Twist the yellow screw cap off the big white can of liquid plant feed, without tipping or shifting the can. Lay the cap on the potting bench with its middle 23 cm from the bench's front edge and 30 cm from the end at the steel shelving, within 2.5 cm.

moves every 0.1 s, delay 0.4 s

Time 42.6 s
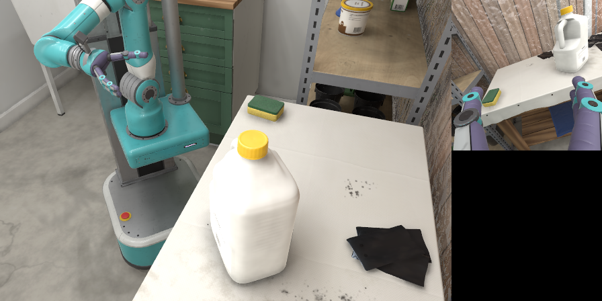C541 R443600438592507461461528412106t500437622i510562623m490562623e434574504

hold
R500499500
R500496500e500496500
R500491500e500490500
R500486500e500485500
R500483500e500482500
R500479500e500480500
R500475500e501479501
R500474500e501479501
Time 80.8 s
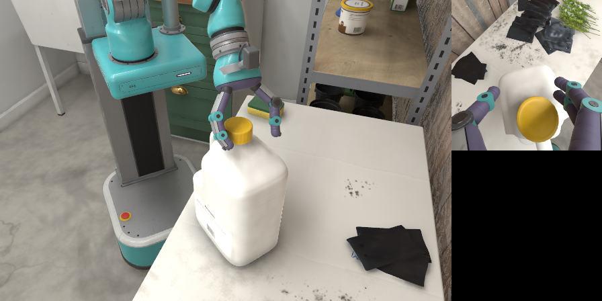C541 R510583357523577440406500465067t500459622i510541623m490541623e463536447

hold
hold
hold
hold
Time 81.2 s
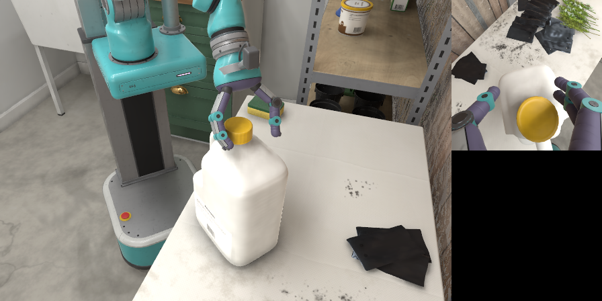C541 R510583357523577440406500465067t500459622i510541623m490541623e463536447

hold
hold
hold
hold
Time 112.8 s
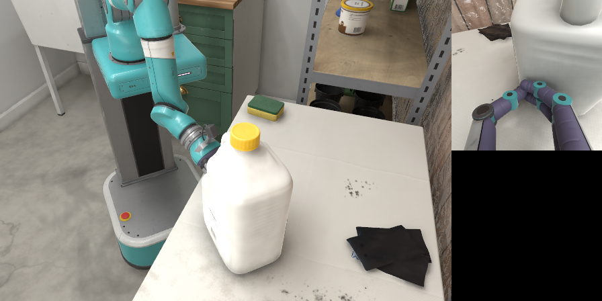C541 R505637383566538435430500428000t500493620i510499620m490503622e460553436

hold
hold
Ri500504502
hold
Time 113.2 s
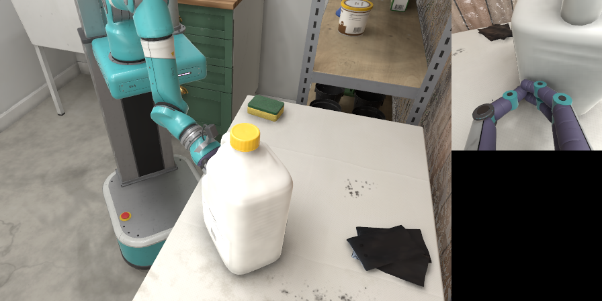C541 R505637383566537435430500428000t500493620i510500621m490503622e460553436

hold
Rt500502499i500502501m500499499
Rt500512494i500494497m500491495
Rt500520488i500488493m500485491
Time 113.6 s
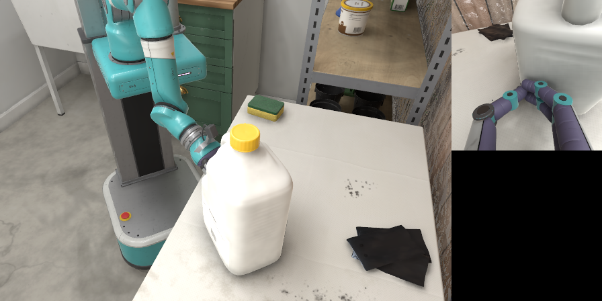C541 R505637383566537435430500428000t500493620i510501621m490503622e460553436

Rt500512493i500492496m500490495
Rt500503498i500498499m500497499
Rt500495502i500504502m500503501
Rt500495502i500504502m500503501
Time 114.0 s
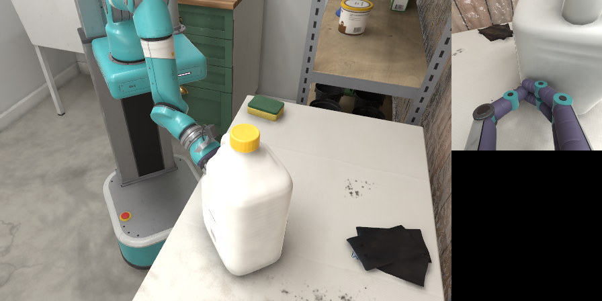C541 R505637383566537435430500428000t500495619i510501621m490502621e460553436

Ri500504502m500503501
hold
Rt500494503i500506503m500501502
hold
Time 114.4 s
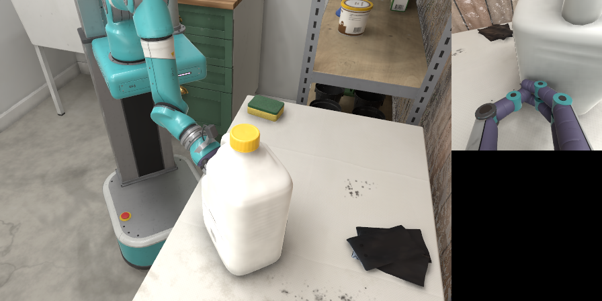C541 R505637383566538435430500428000t500496618i510501621m490501621e460553436

Rt500495502
Rt500499501i500504502m500499500
hold
Ri500503502
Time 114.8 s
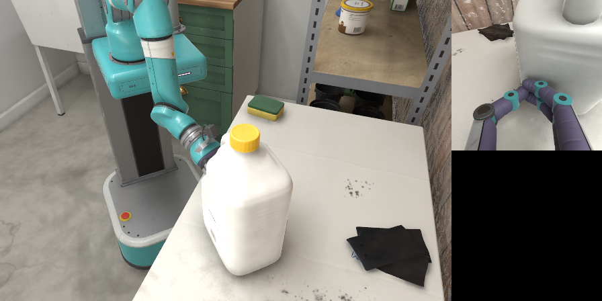C541 R505637383566537435430500428000t500494619i510501622m490504622e460553436

Rt500504497i500498499m500494497
Rt500515491i500490494m500485492
Rt500524484i500482489m500479487
Rt500518489i500486492m500485491
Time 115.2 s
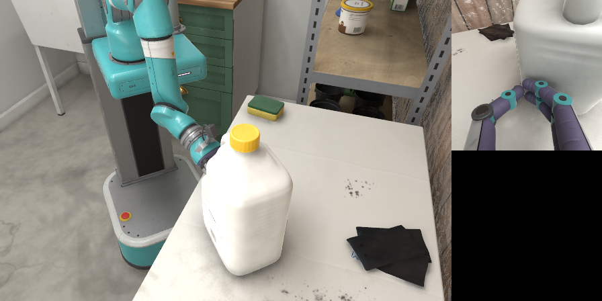C541 R505637383566537435430500428000t500490622i510501622m490503623e460553436

Rt500509495i500492496m500492495
Rt500501500i500499500m500499500
Rt500495502i500504502m500504502
Rt500493503i500506503m500506503
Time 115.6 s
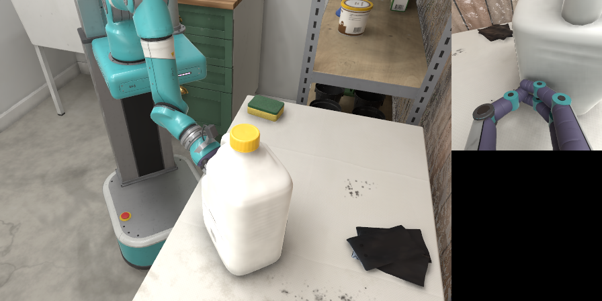C541 R505637383566537435430500428000t500496618i510498620m490497620e460553436

hold
Rt500494502
hold
hold
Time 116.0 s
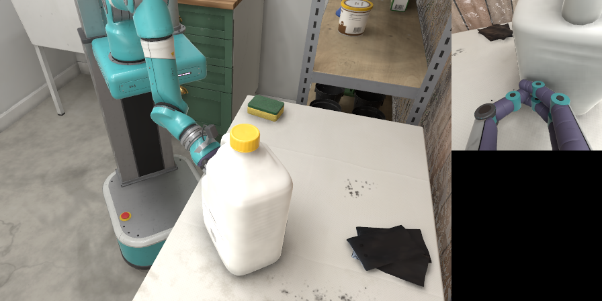C541 R505637383566537435430500428000t500496618i510498621m490497620e460553436

hold
Rt500499500i500502500m500501500
Rt500511494i500493496m500491495
Rt500521488i500485491m500483490
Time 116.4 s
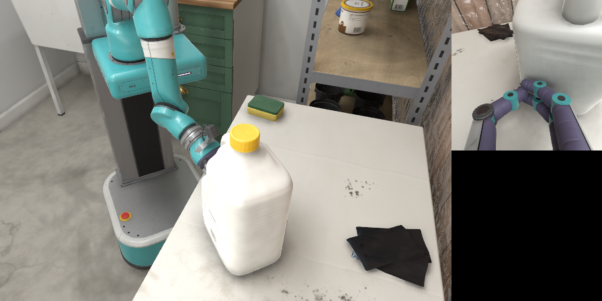C541 R505637383566537435430500428000t500494619i510500622m490499621e460553436

Rt500522487i500483490m500482489
Rt500513493i500490494m500489494
Rt500504498i500497498m500496498
Rt500497501i500502501m500502501
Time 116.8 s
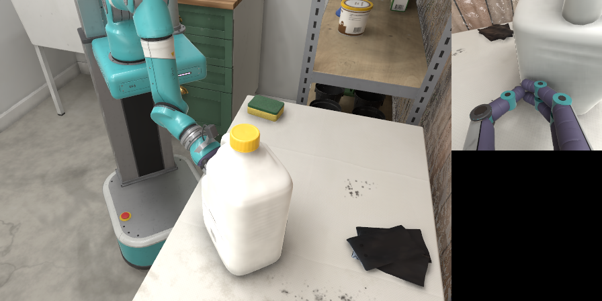C541 R505637383566537435430500428000t500492619i510500621m490500622e460553436

Rt500492503i500506503m500506503
R501500498
R503500497
R504500495t500495502
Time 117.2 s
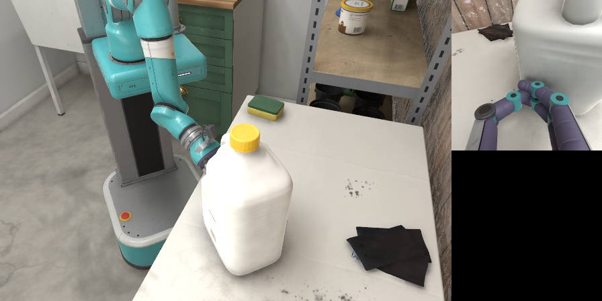C541 R505637383566537435430500428000t500497617i510497620m490496620e460553436

R506500493
R507500491
R508500490i500507504
R508499490m500499500
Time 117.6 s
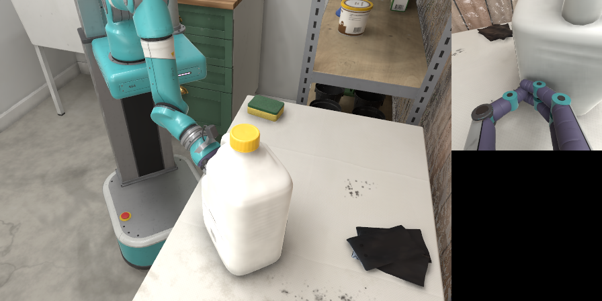C541 R505637383566538435430500428000t500493618i510499621m490500622e460553436

R507499490
R506499491
R505499491i500510505
Rt500499501
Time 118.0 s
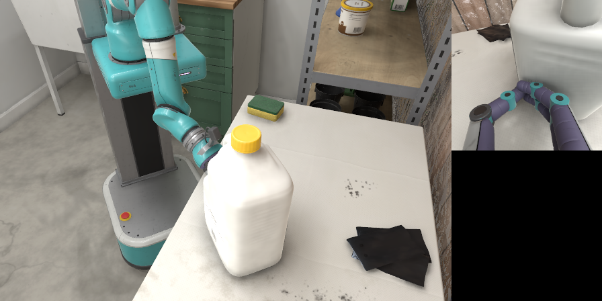C541 R507637381566538435430500428000t500491619i510495618m490501622e460554436

R503499494
hold
Rt500499500i500510504m500500499
hold
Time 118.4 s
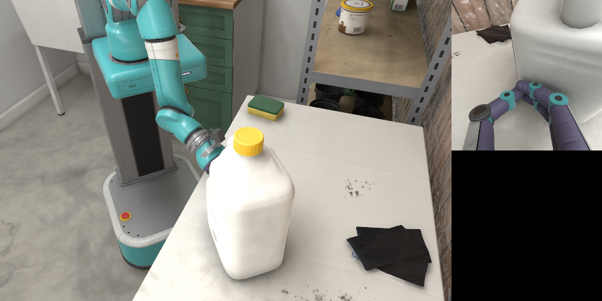C541 R509637379566538435430500428000t500490620i510494619m490500622e461554436

Rt500498500
hold
hold
hold
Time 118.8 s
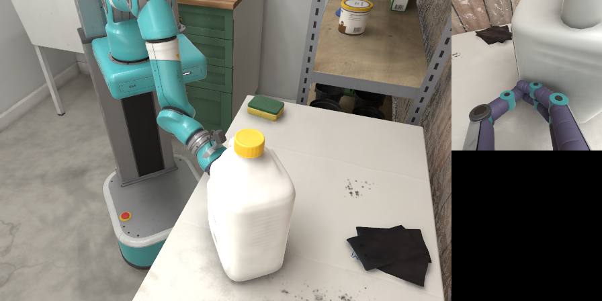C541 R509637379566538435430500428000t500490620i510495619m490500622e461554436

hold
Rt500503499i500505502m500498499
R500500498t500514493i500497498m500490495
Rt500522486i500490493m500483489
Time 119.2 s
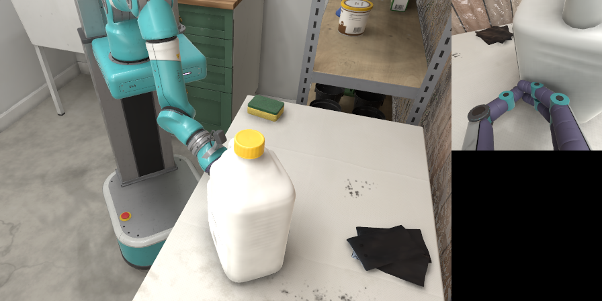C541 R509637379566538435430500428000t500489619i510496619m490500622e461554436

Rt500520487m500484490
Rt500511494i500495497m500491495
Rt500502499i500501501m500498499
Rt500496502i500506503m500503502
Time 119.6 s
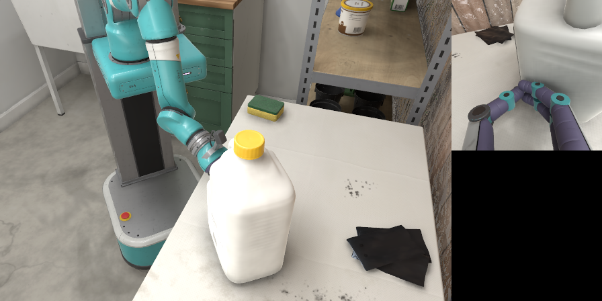C541 R509637378566538435430500428000t500491619i510497619m490498621e461555436

R500500499t500492503i500509504m500506503
Ri500508504
Rt500494502i500508504
hold
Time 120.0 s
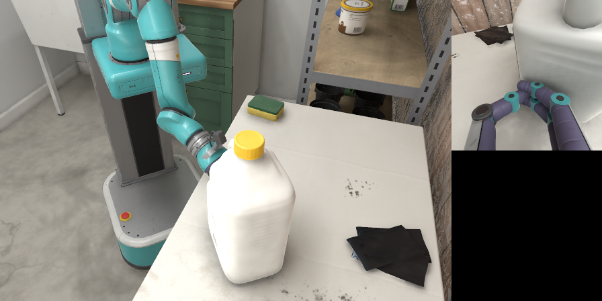C541 R509637378566537435430500428000t500495617i510496619m490496620e461555436

Rt500502499i500504502m500498499
R500500499t500514493i500495497m500490494
Rt500523487i500487492m500482489
R500500501i500487492
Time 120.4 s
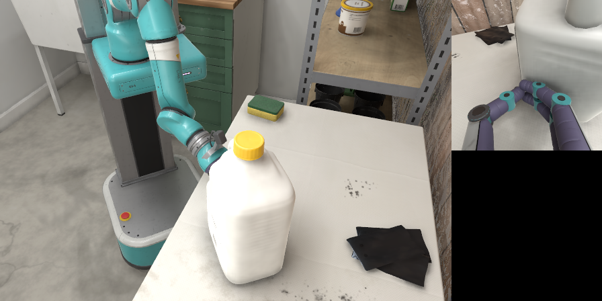C541 R509637378566537435430500428000t500489619i510498620m490500622e461555436

R499499507t500503501i500504503m500502502
R497497516t500465512i500536511m500540511
R495492530499500499500t500441507i500565505m500562506
R493484538t500442502m500559500
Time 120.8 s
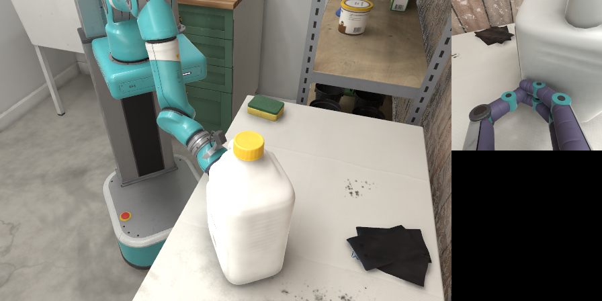C541 R509637378566537435430500428000t500495616i510497620m490496620e461555436

R493468529498500498500t500464495i500539494m500539494
R493454514498500498500t500485495
R494448503498500498500t500496498m500507497
R495446498498501497500
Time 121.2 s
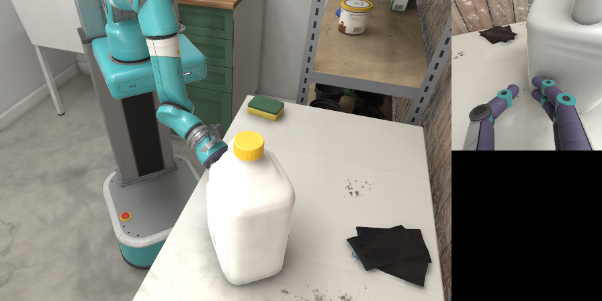C541 R508635387566537435430500429064t500458628i510538630m490536630e462549439

R496446496498501497500
R496447496497501497500i500501499
R496447496497502497500i500501499
R496447494497503497500t500501500i500501498
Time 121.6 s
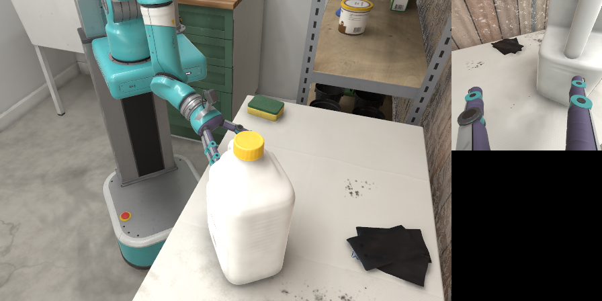C541 R505619392567534434430500429106t500435622i510562625m490562624e459536445

R498449488496503497500i500502498
R500453480496504496500i500503497
R504464467496504496500
R507477456496505496500
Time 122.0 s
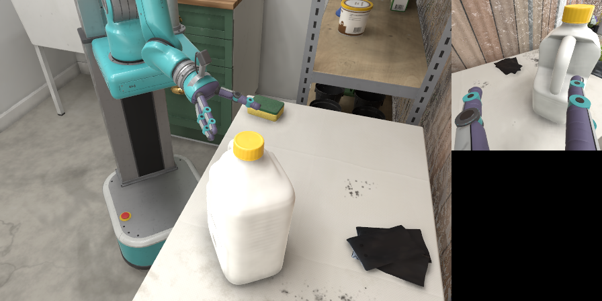C541 R503597391567528431428500430106t500435622i510561625m490563623e452522456

R509491449495506497500i500503498
R511499449495507497500
R510503456496507497500
R508504465497506497500
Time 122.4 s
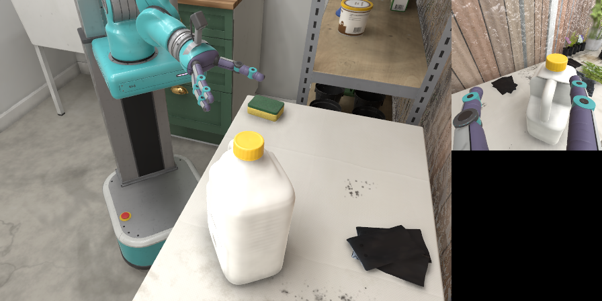C541 R503577383564521427425500434106t500436622i510560625m490563623e448516463

R506504476497504498500
R504503485498503499500
R502501492
hold
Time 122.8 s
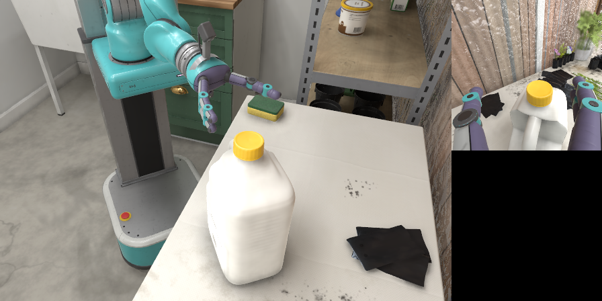C541 R507575362558514420419500441106t500436622i510563623m490563623e452524453

hold
hold
hold
hold
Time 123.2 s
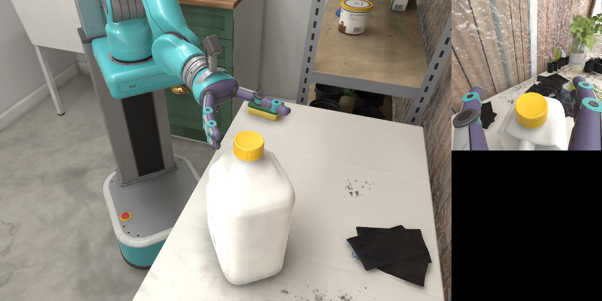C541 R509576355555511417417500445106t500436622i510563623m490563623e455530449

hold
hold
hold
hold
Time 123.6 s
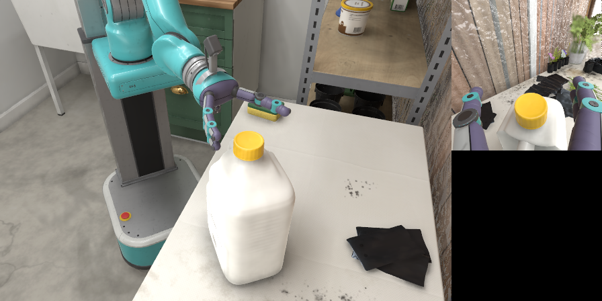C541 R509576355555511417417500445106t500436622i510563623m490563623e455530449

hold
hold
hold
hold
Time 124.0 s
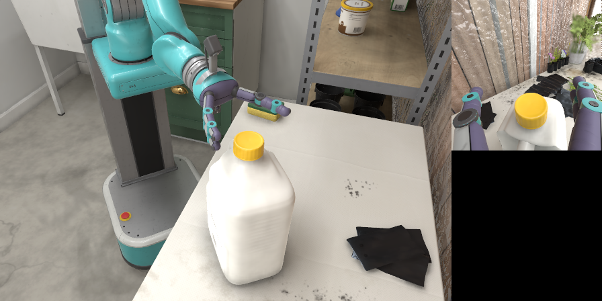C541 R509576355555511417417500445106t500436622i510563623m490563623e455530449

hold
hold
hold
hold
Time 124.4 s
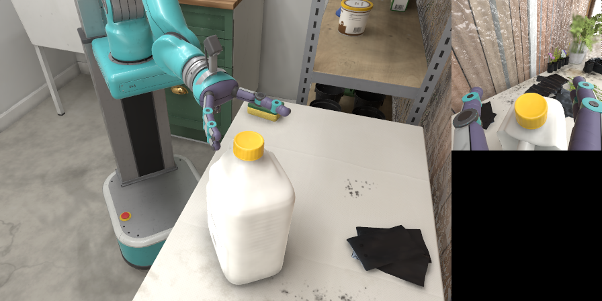C541 R509576355555511417417500445106t500436622i510563623m490563623e455530449

hold
hold
hold
hold
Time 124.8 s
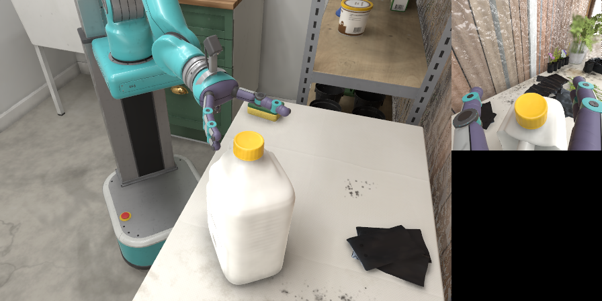C541 R509576355555511417417500445106t500436622i510563623m490563623e455530449

R502505496t500505500i500495500m500495500
R505510492
R507512488t500505500i500495500
R508512487t500503501i500498501m500498501
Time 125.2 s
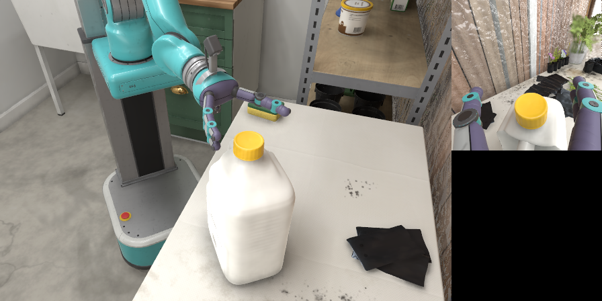C541 R509576355555511417417500445106t500436622i510563623m490563623e455530449

R509511486t500512503i500491502m500491502
R509509485t500502501i500497501m500498501
R508506487t500508501i500492501m500493501
R506504490t500494498i500504498m500504498
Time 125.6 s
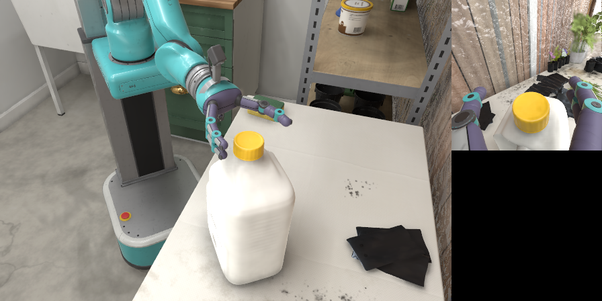C541 R511579352555511417417500445102t500441622i510558623m490558624e456533446

R504502494
R503501496
hold
hold
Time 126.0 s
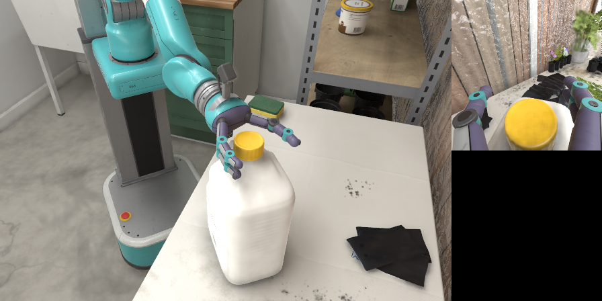C541 R515583346555511417417500445088t500449624i510551625m490552625e459541442

Ri500501500
hold
hold
hold
